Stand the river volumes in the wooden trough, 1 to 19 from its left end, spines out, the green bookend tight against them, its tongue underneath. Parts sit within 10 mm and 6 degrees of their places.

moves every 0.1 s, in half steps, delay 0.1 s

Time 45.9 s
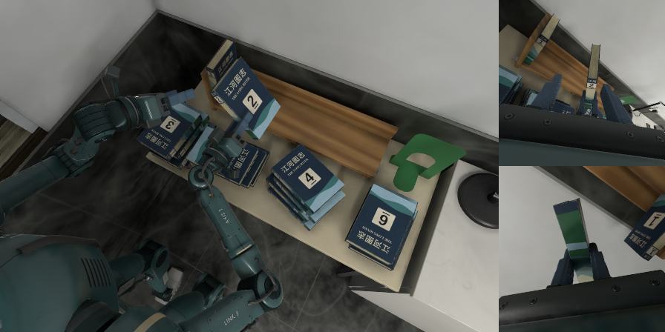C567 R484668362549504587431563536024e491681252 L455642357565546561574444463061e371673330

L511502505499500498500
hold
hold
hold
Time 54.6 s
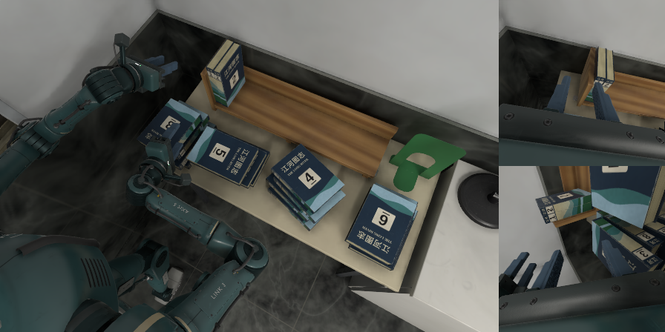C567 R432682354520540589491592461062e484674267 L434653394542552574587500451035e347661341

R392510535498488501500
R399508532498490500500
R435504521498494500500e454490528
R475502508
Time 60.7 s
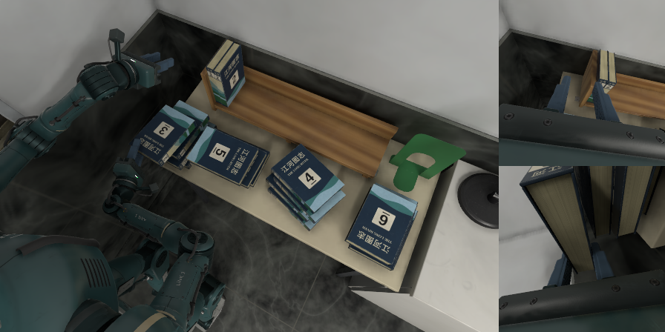C567 R399705357512510599498600491030e457682269 L434653394542552574587500451035e347661341

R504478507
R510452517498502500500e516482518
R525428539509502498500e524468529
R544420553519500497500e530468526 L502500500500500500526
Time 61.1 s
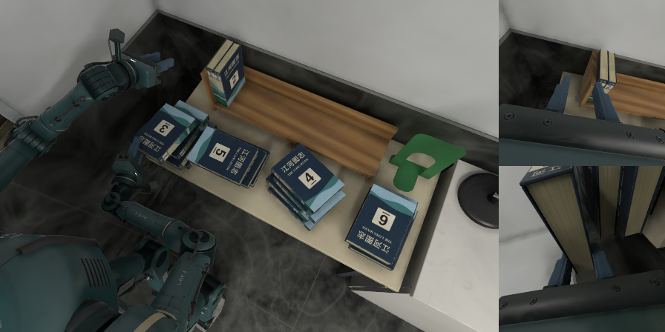C567 R400701359513512598497599488030e458680271 L434653394542552574587500451035e347661341

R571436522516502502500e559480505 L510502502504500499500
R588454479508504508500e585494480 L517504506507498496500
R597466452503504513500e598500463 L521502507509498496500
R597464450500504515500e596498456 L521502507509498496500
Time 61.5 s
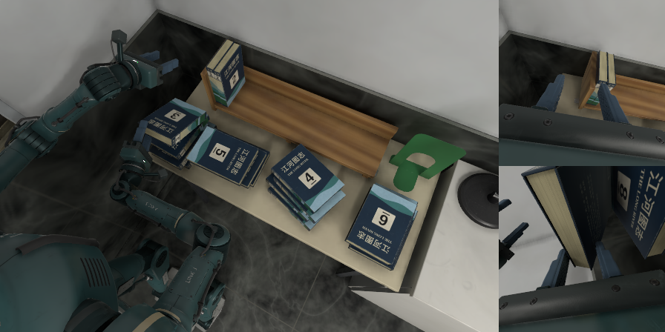C567 R416688361514504599493600497040e475676270 L437653395542549576587500451061e349662340

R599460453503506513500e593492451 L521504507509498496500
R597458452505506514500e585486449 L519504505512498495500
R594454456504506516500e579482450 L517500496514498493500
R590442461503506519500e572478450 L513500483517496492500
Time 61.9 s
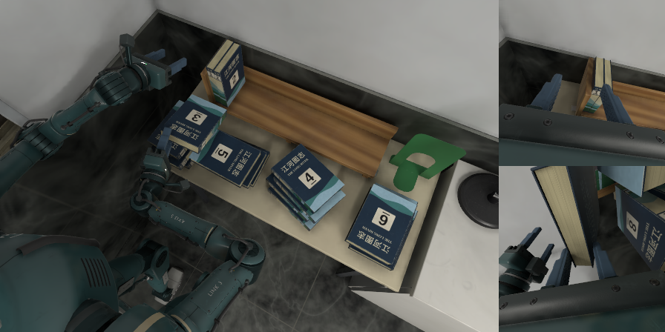C567 R436680351517506598481598497034e494674259 L441654397543542580588501453061e351664339

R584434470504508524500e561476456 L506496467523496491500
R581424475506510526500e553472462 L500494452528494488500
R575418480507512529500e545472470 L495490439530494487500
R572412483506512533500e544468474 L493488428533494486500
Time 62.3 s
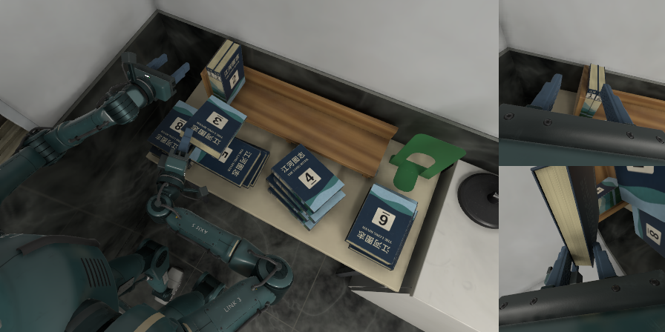C567 R453667345522510597463593499034e505668251 L442653389542524587590502456061e350671335

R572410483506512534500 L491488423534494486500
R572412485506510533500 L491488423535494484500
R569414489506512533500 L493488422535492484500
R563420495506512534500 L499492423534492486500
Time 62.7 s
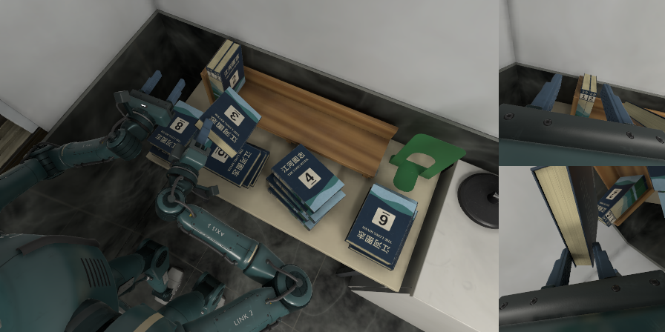C567 R468649342526515595440580503033e513661247 L440651373540498592592502460061e348679327

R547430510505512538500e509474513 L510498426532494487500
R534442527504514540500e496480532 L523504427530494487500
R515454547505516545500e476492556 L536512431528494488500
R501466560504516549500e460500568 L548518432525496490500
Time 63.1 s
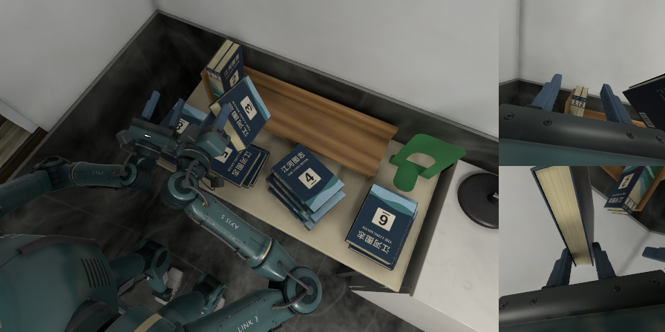C567 R477636346529523593420559511030e512656253 L443651358534474591594501465061e354685320

R488472571505516553500e447500577 L558524432523496489500
R487476577505516553500 L562526433521496491500
R485478577504516550500 L563524440521496491500
R484480570503516546500 L558518451518496492500
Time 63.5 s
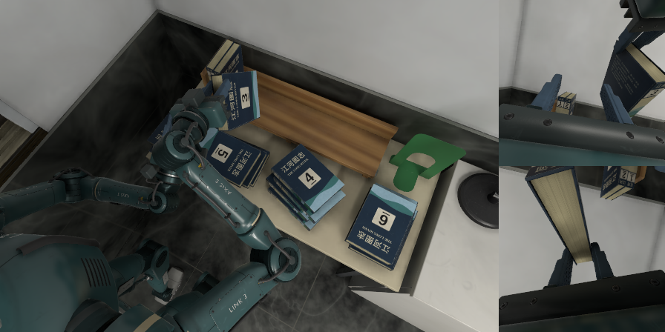C567 R476632359530532590406528521030e503656265 L453655346529459587595500468061e365687315

R487484552504512534500 L551498484514498493500
R490488532505508522500 L542482515509500496500
R496494516 L524482520
R497494505501500502500 L508492508502500500500
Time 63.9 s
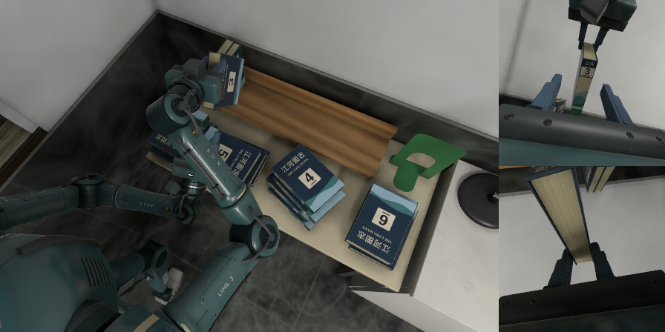C567 R474629371528539588405501530030e493654276 L465655342525448582595498470061e377685312

hold
hold
hold
R500498498502500499500
L502494515496500501500
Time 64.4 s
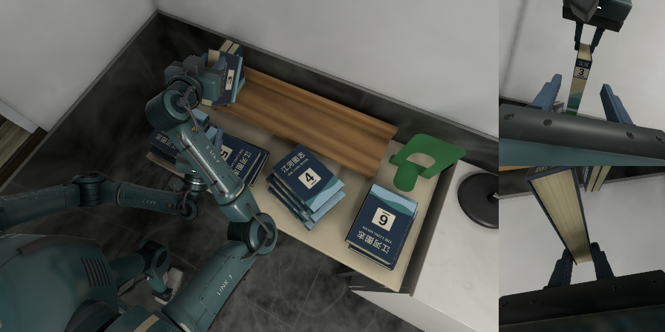C567 R474628371528539588404501529030e493654276 L465654343525448582595499470061e378685312

L511482540489502501500
L515474555489502503500
L515472555491500502500
L514474549496500501500
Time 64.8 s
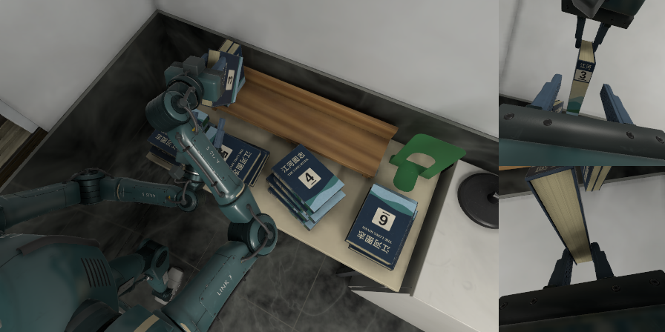C567 R474629371528539588404501529030e493654276 L467650351526453584595498469061e379682315

L515474547
L512480536
hold
L501498502
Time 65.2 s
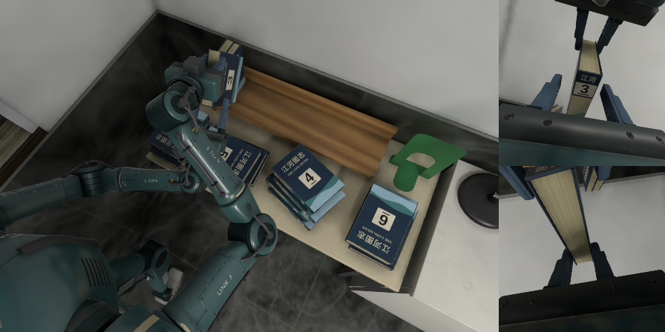C567 R474629371528539588404501529030e493654276 L470646359526454585595498469061e381679318

hold
L500500500500500500460
L500500500500500500460
L500500498500500500460
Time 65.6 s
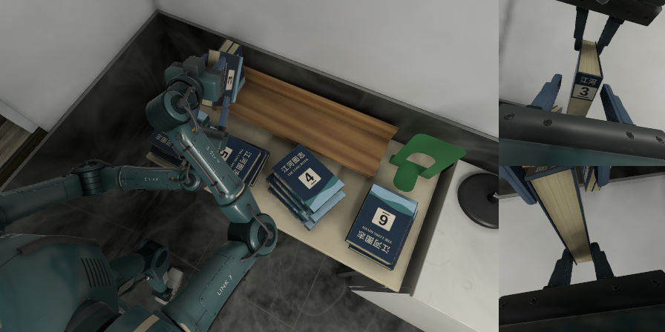C567 R474629371528539588404501529030e493654276 L470646360526454585595498469055e381679318

L499498498500500500460
L499498498500500500460
L500500500500500500467
hold
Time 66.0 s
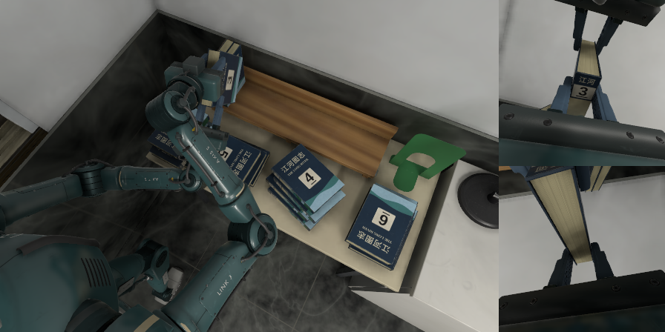C567 R474629371527539588404501529030e493654276 L470646359527454585595498469030e381679318

hold
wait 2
R500498500500500500512
hold
hold
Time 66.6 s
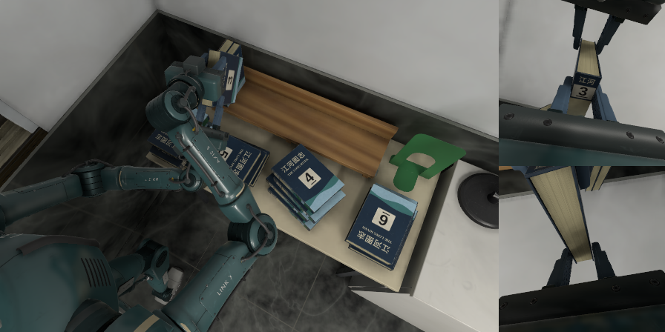C567 R474628371528539588404501530036e493654276 L470647360527456585595498469030e381679318

L499492498
R495494488500500500520
R491476471
R486460457
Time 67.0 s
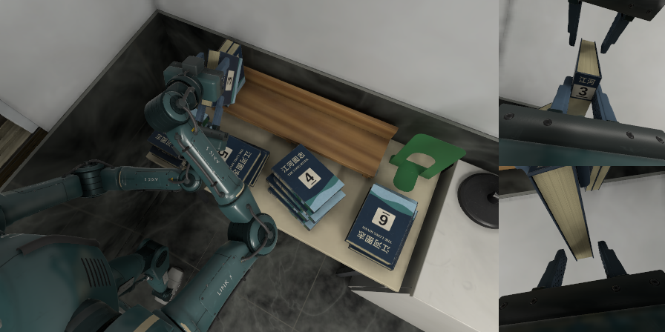C567 R473626369527539588404501529059e494654276 L470646360527456586595498469029e381680317

R485454453
R487466464
R492482482
hold
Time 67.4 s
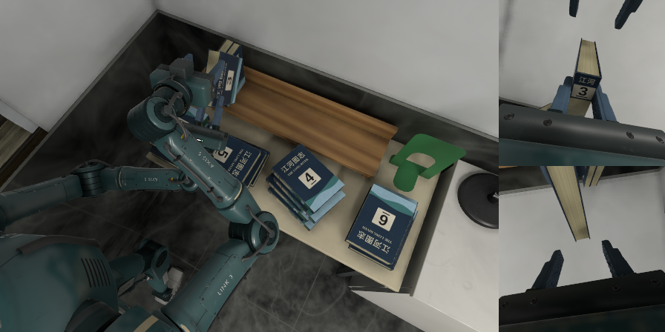C567 R471619361527539588404501529062e494651277 L470646359527456586595498469029e381680317

hold
R500500500
hold
hold
R498498500
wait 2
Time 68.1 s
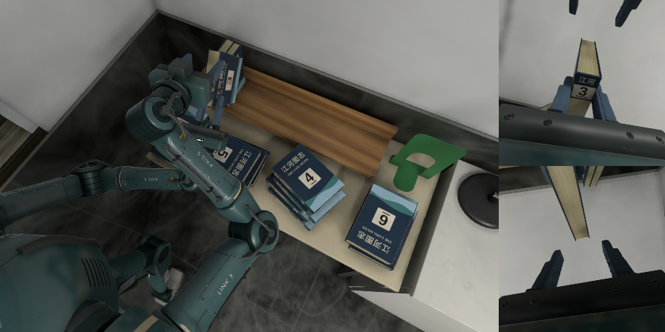C567 R470619361528539588404501529062e494651277 L470646359527456586595498469029e381680317

hold
B500498500
B500492499
R500500498 B500484498
B500476498
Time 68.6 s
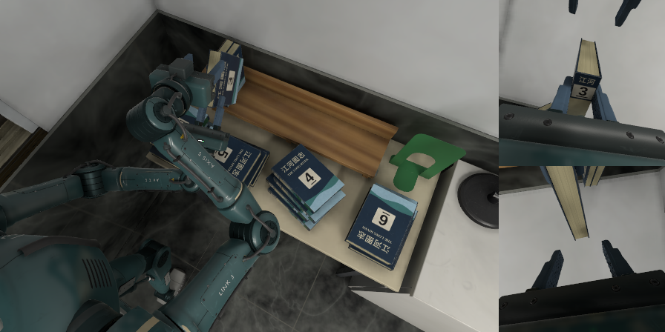C567 R473619360528539588405501530062e497651275 L473646358527456585595498469029e384680316

B501471497
B501468497
B501468497
B500470497
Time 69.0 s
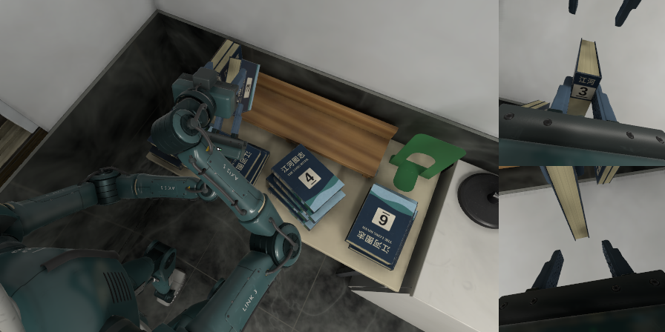C567 R484619354528539588405501530062e505651271 L484646352528456585595498468029e392680312

B500476498
B500484498
B500493499
hold
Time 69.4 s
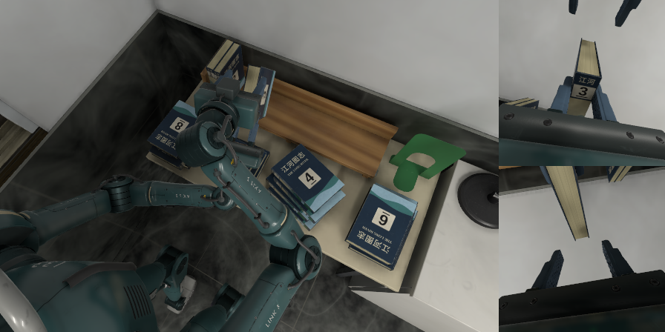C567 R493619349529539588405501531062e515651264 L493646347528456585595498468029e403680307

hold
R518538486485494484500 L481506541483504508500 B500500500
R540580473473490466500 L467512580465510516500
R550600465467488459500 L456514602460512519500
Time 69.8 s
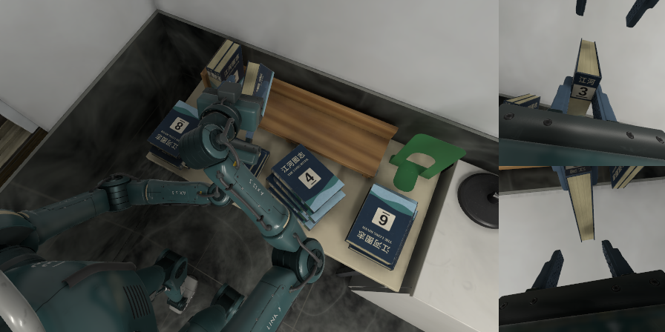C567 R497627346531543585405514527062e519653260 L489648355534470589593499464030e397680309

R546598466465486460500 L455510598463512517500
R548596467465486460500 L453512595465510518500e445474548
R548596467465488460500 L456512592465510516500
R550596465467488459500 L459520582469510515500
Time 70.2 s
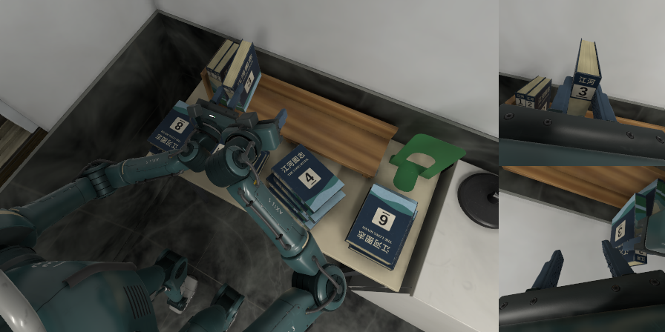C567 R505645340536552577411543512062e526656251 L481652373543498590590501457030e388678316

R550596465467488459500 L463530571474510512500
R550596465465486460500 L471544557482506508500
R548594465465488460500e525498457 L478554546488502505500
R550594465467488461500 L484568531495502503500
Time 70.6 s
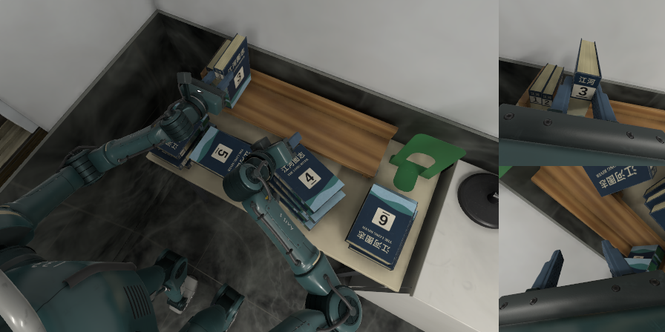C567 R517668333547558566430570488062e533657238 L474661388548520585587500451029e378672323

R550594465465488460500 L488578524
R550592465465488460500 L491582518500500500500
R545586468469488461500 L494578517
R530556479479492476500 L496548507
